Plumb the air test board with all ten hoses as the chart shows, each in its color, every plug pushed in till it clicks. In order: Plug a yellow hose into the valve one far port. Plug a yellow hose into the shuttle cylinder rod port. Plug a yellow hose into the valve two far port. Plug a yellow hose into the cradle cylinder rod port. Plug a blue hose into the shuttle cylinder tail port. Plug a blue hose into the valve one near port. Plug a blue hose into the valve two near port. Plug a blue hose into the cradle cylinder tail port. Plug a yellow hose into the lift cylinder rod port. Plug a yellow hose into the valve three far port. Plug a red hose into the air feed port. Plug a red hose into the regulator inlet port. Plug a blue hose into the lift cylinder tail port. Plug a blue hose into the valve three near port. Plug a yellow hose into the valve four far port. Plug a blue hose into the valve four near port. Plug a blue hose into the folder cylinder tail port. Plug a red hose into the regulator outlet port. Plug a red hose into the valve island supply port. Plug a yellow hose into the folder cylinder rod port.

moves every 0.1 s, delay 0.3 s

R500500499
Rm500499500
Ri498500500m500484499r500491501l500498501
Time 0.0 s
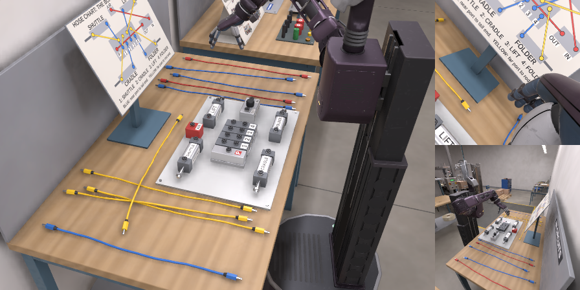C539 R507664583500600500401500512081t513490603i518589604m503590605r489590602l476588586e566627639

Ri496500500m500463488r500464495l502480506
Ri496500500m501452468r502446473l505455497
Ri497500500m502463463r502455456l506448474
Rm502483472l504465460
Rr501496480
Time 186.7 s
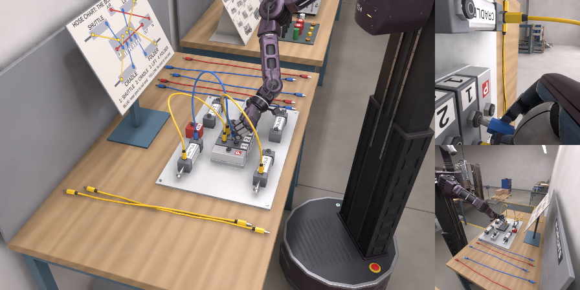C539 R513718529427568500495494400003t513529603i513550605m506538552r492537547l482535543e548642601

R506502499t503522491i505477490
R506502500t504524489i505474487
R505502500t505526487i506471485
Rt505528486i506470484
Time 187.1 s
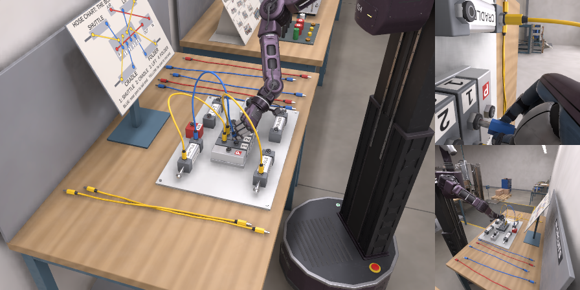C539 R514718529427568499495494400002t512530603i513550605m506538552r492537547l482535543e548642602

Ri507469483
Rt505528486
hold
hold
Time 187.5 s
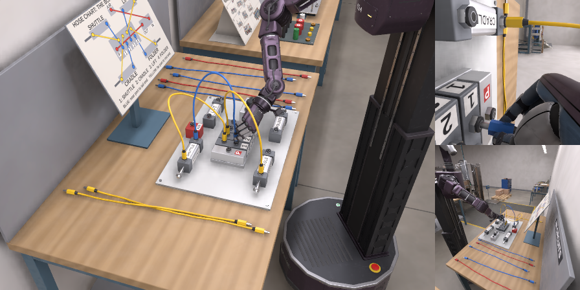C539 R515718529427568499495494400001t512530603i513550605m506538552r492537547l482535543e549643602

hold
R503504502
R504507504
R504511504
R503512503
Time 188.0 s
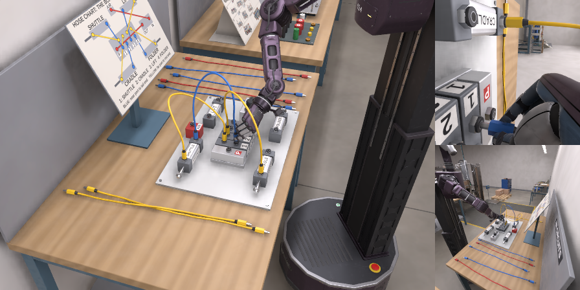C539 R515718529427568499495494400001t511530603i513550605m506538552r492537547l482535543e549643602

R503514502t505528486i507467482
R502513502
R501510502
hold
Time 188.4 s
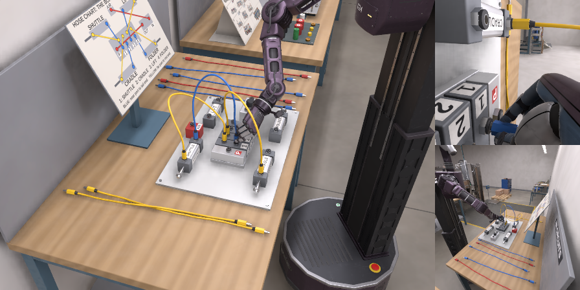C539 R516722530427568499495493400000t510532603i513551606m506538552r492537547l482535543e551646601

hold
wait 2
R499504500t509524489i506470484m500500501r500499501e499498497
R498501498t507510496i503484493m500498503r500498503l500499502e497496496
R498501498t506495501i501500499m500497507r500497505l500499504
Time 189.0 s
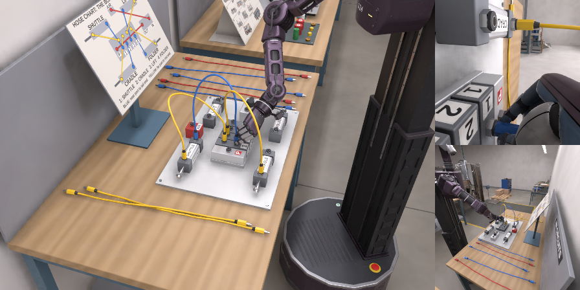C539 R516723530426567499495493400000t507532603i513552606m506538552r492537547l482535543e551647601

R499501499t505491502i500505500m499499509r500498507l500498504
Rt505491502i500506500l500499504
R500499499i499505500r500500504l500499503
R503495499t500498500i499502500l500499504
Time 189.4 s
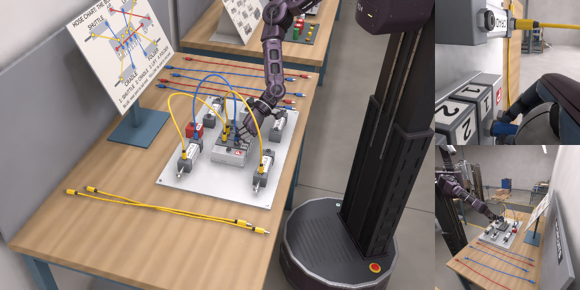C539 R516723529427568499495494400002t510529603i513552605m506536557r492534550l482534545e551646600

R508491499i499500500l500500504
R511487500i500499500l500500503
R513482500l500500501
R516475499500500499500l500500499
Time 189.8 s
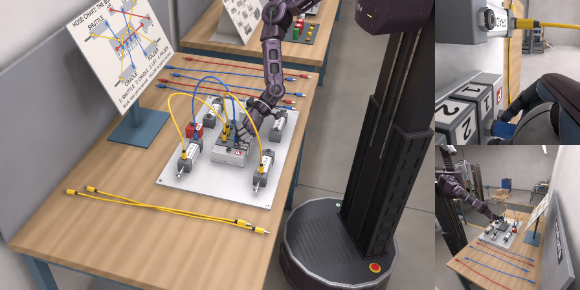C539 R516721529427568499495494400013t513522605i513557605m505537562r492534555l482533550e550644601

R519467497500500497500e488479507
R521457496499500492500e483469508
R519449497499500486500e480460510
R513444498498500483500e480452512
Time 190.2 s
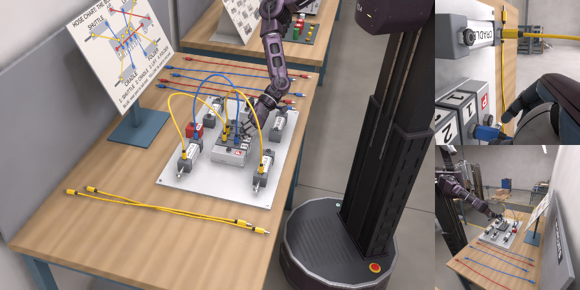C539 R522713529428569499495494400012t513522604i513557605m505537562r492534555l482533551e546639605

R506441498498500482500
R500440498498500481500
R495440499498500481500
R491441500498500481500
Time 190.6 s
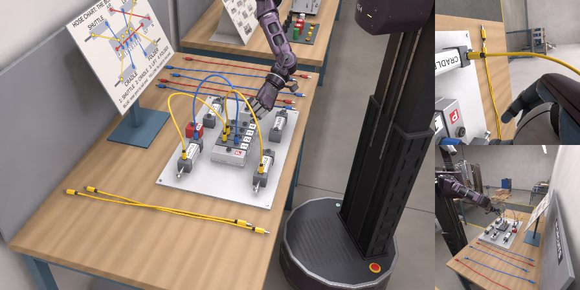C539 R529693528442581497494492400012t513522604i513556605m505537562r492534555l482533550e539621609

R489442500499500481500e499427502
R488447499499500483500e504426496
R489456498498500486500e509434490
R492472498
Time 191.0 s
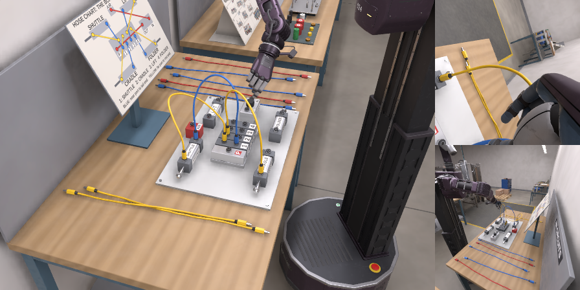C539 R527670529464593495492492401012t513522604i513556605m505537562r492534555l482533550e536595613

R497488499499501497500
hold
hold
hold
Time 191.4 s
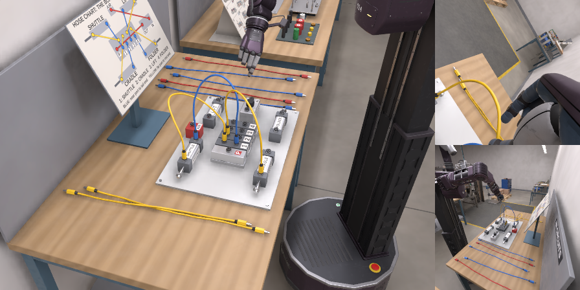C539 R523655529479598493491491401012t513522604i513556605m505537562r492534555l482533550e539578610

hold
hold
R502500498
hold
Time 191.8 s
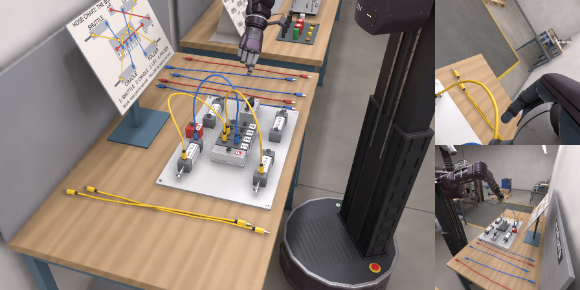C539 R523655529480598493490491401012t513522604i513556605m505537562r492534555l482533550e539578610

hold
B499500499
B495502490
B487505473
B478510456
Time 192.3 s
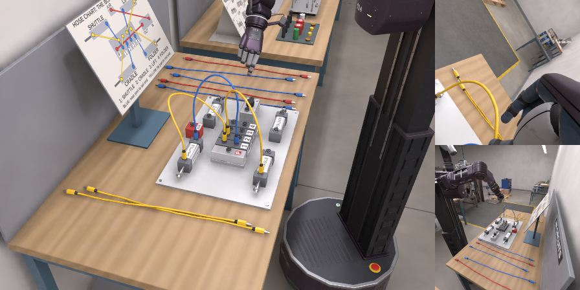C539 R523656529480598493490491401012t513522604i513556605m505537562r492534555l482533550e539578610

B471513443
B469514439
B472513443
B478510453
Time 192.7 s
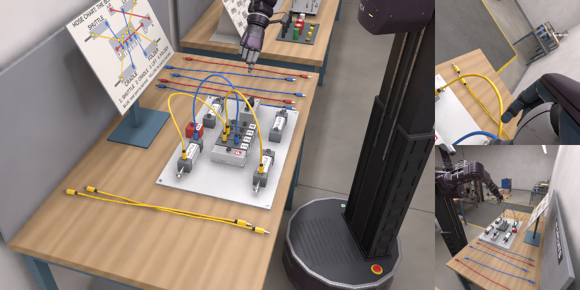C539 R527656538480598495481491402012t513522604i513556605m505537562r492534555l482533550e554578620

B485506469
hold
hold
hold
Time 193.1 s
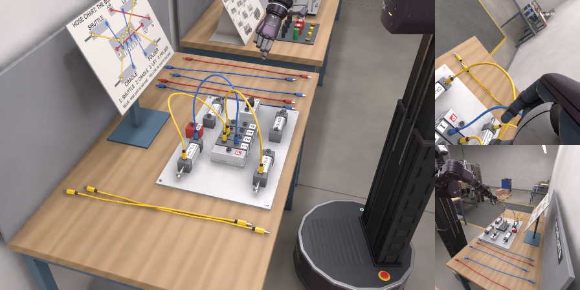C539 R538655553478598498466491406012t513522604i513556605m505537562r492534555l482533550e573578629

hold
hold
hold
hold
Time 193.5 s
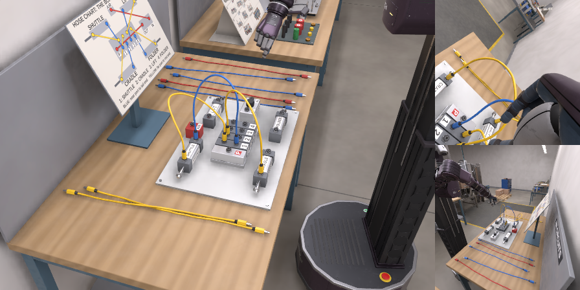C539 R537656554479598498465491407012t513522604i513556605m505537562r492534555l482533550e573578629

hold
hold
Re500508505
Re500520512
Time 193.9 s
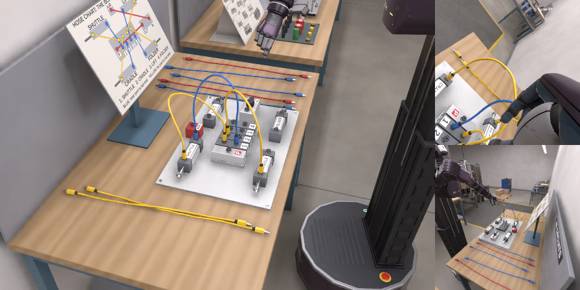C539 R537655554479598499465491407012t513522604i513556605m505537562r492534555l482533550e573578629

Re501530518
Re501535516
R501500499e503539517
Re503540512
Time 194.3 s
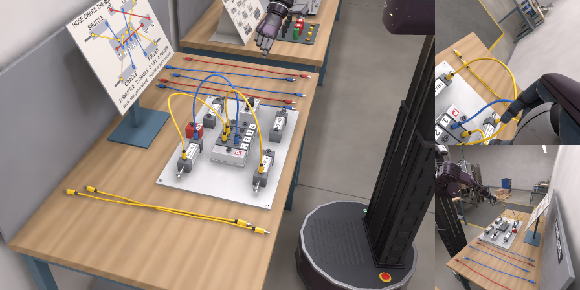C539 R537656553479598499465491407012t513522604i513556605m505537562r492534555l482533550e573584633

hold
hold
hold
hold
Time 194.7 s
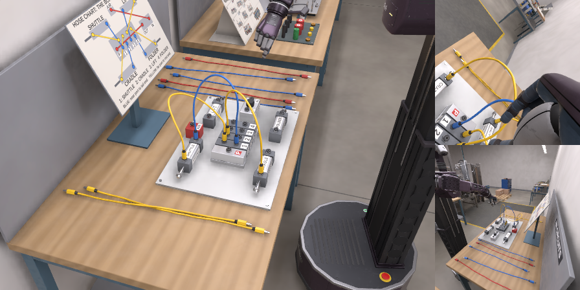C539 R537656554479598499465491407012t513522604i513556605m505537562r492534555l482533550e574598638

hold
hold
R504509504500500497500t500498500i500502500
R506518511500499493500e515565513
R510525519499499490500e536625510
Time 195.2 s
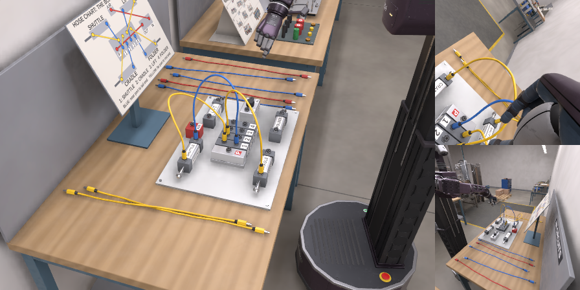C539 R537656554479598499465491407012t513522604i513556605m505537562r492534555l482533550e574598638

R513530532499499487500e543610510
R518533544499500485500
R522531548499499484500
R524526547499499484500
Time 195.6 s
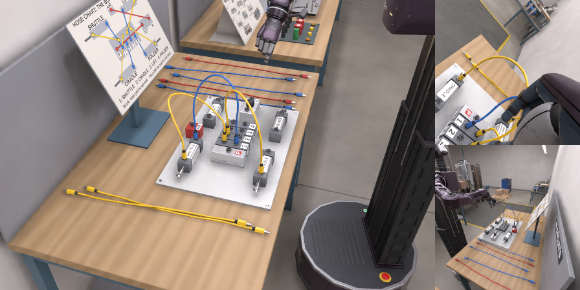C539 R541664560491600497466494406014t512520604i513558605m505537562r492534555l482533550e583629641

R524526547499499483500
R523529546499499483500
R521533543499499484500
R519540538499499486500
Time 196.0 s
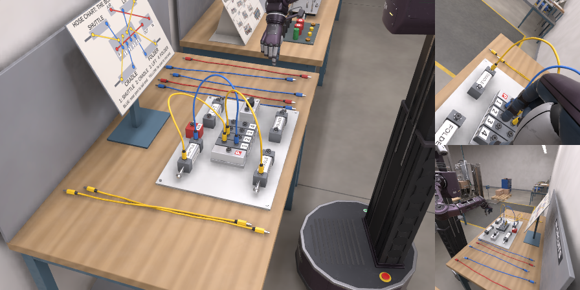C539 R551676580513599495466500406015t512520604i513558605m505537562r492534555l482533550e596633652

R516546532499499488500
R512551524500499490500
R509555517500499492500
R506557512500499494500
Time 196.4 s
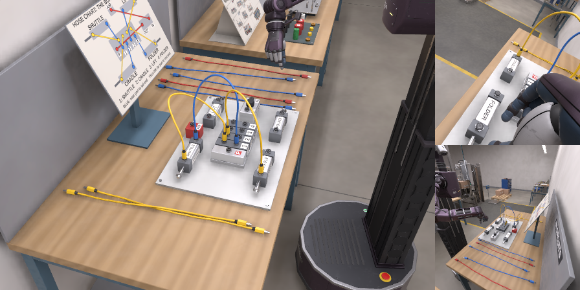C539 R559691596533594493468504405015t512520604i513558605m505537562r492534555l482533550e604636656

R504556508500500496500
R503549504501500498500
R502543501
R501532500
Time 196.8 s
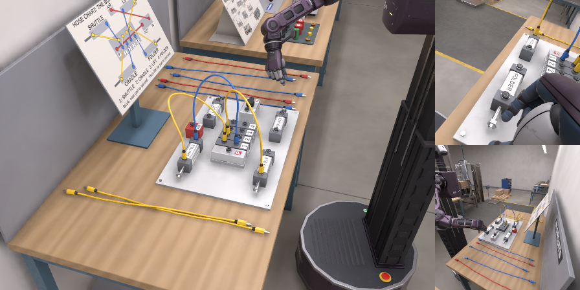C539 R562714602542590492469506405015t512520604i513558605m505537562r492534555l482533550e604646649

R501523499
R501513500
hold
R500500499
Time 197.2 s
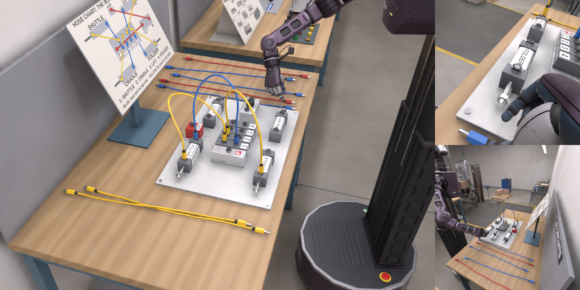C539 R563728602543590493469507405015t512520604i513558605m505537562r492534555l482533550e603652640

hold
hold
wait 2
R499499500
hold
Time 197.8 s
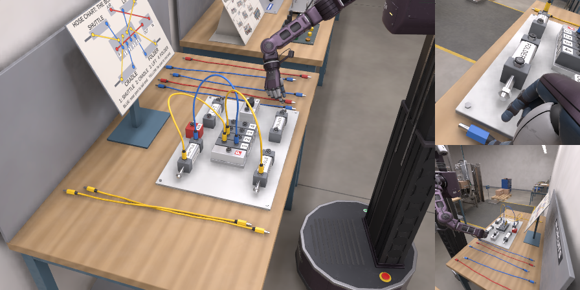C539 R563729602542590493469507405015t512520604i513558605m505537562r492534555l482533550e602652640

hold
hold
R504505498
R508511496
R510514495e502504496
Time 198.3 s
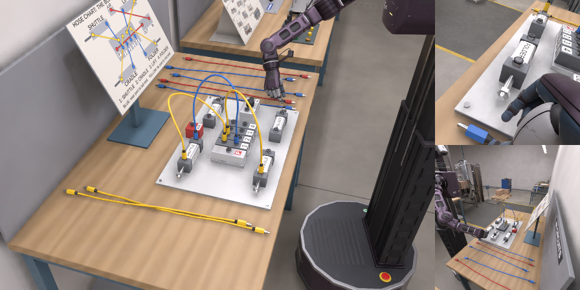C539 R562729602543590493469507405015t512520604i513558605m505537562r492534555l482533550e602652639

R510514496500499500500
R509514497
R509514498
R506509501
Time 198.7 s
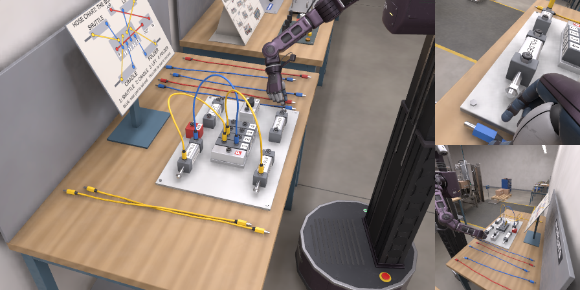C539 R565734601543590493470507405015t512520604i513558605m505537562r492534555l482533550e603654638

R508509506i499503501
R508508509
R509509510i499503501
R509509510i499500501
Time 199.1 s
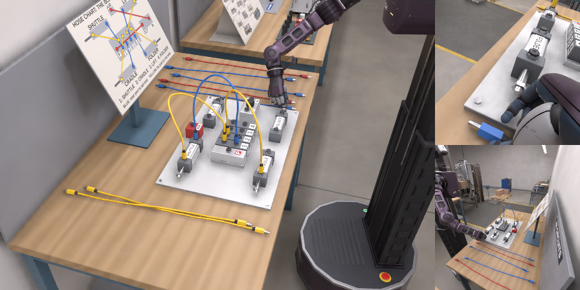C539 R566736601542591492470505405014t512520604i513557604m505537562r492534555l482533550e603655636

R509509511
R508510511i499494500
R508510510i499490500
R507509506i499486499
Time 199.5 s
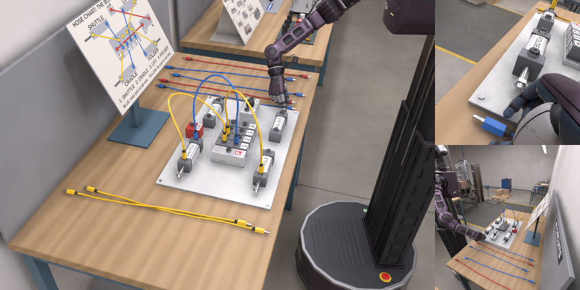C539 R567736603541591491469504405019t512520604i513567606m505537562r492534555l482533550e604655638

R506508503i500483499
R505509502i501479498
R505510502i502478497
R505511503i502477496
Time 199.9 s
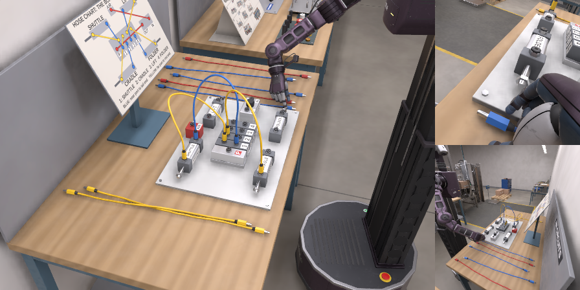C539 R568735604541591490470503405021t512520604i511570606m505537562r492534555l482533550e605655639

Ri502476496
Ri501491498
Ri499506501
Ri499511502
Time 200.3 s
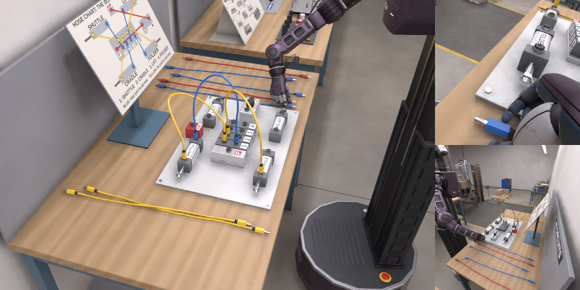C539 R569738605542590492470506405010t513520604i514549603m505537562r492534555l482533550e605656638

Ri499510502
R500499499
hold
Ri499502500
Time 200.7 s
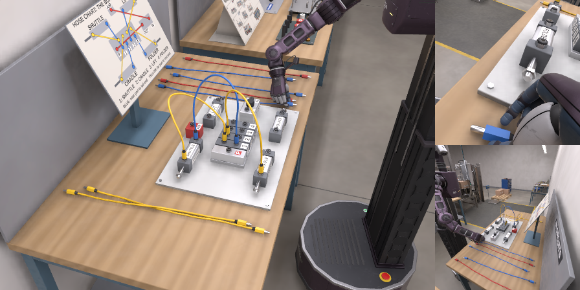C539 R569738605543590493470507405013t513520604i513556605m505537562r492534555l482533550e605656638

R500503500
R501506500i499502500
R501507500
hold
R502506502501500500500i499504502
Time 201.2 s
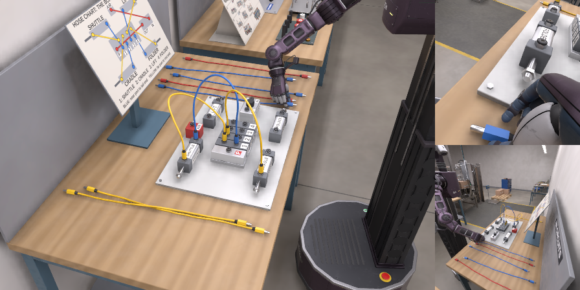C539 R569738605543590493470507405014t513520604i513557605m505537562r492534555l482533550e604656637

Ri498505502
Ri498506502
R502506501t500505500i499499501
Ri499497500
